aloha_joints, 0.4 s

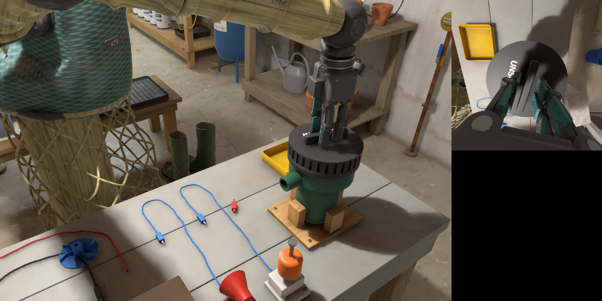R joints 111 25 60 87 -69 -72 -168, 828 -56 259, 0 0 -100, 68 -74 0, 32. Torso joints 701. Camera 955 -754 688, -39 72 -57, 89 46 -3
[1.942, 0.428, 1.054, 1.521, -1.200, -1.249, -2.939, 0.28, 0.701]

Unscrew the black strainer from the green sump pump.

[1.960, 0.429, 1.053, 1.522, -1.186, -1.257, -2.911, 0.28, 0.701]
